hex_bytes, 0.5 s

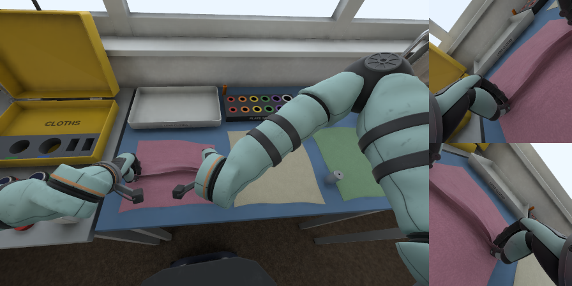R 0 430 198, 0 100 1, -9 -1 100, 5, tips 13 29 103, 18 44 104, 3 48 104. L -199 431 180, 0 100 2, 9 2 -100, 2, tips 13 -30 103, 18 -44 104, 4 -46 104. Base. Head -8 38. Camera 442, 4 83 56, 100 -4 0

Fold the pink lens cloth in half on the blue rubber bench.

7F981C80181D7E581C5967FB69A80E80097F81C80096E81C8087F28057D080180197F7F28C980B8006E98127FF73F811800800800800800
